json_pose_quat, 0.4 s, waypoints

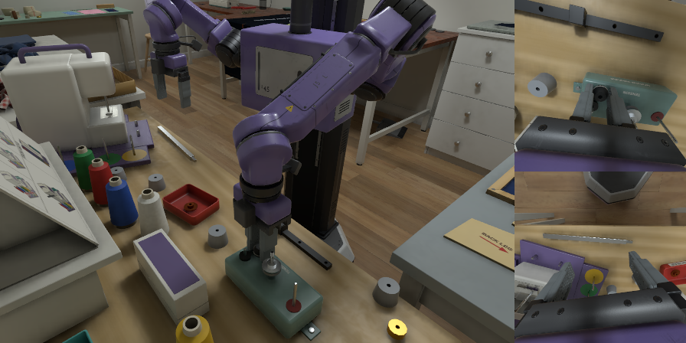R 379 -190 163, 0 0 -100, 0 100 0, 94. L 583 294 56, 0 0 -100, 18 98 0, 26. Base. Camera 932 574 498, -65 -54 -53, -64 77 1
{"right": {"position": [0.379, -0.190, 0.163], "rotation": [0.000, -0.001, 1.000, 0.000], "gripper": 0.094}, "left": {"position": [0.583, 0.294, 0.056], "rotation": [0.001, -0.092, -0.996, -0.001], "gripper": 0.026}, "base": [0.000, 0.000, 0.000]}

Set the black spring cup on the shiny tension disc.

{"right": {"position": [0.378, -0.190, 0.163]}, "left": {"position": [0.589, 0.305, 0.120], "rotation": [0.000, -0.091, -0.996, -0.001], "gripper": 0.021}}
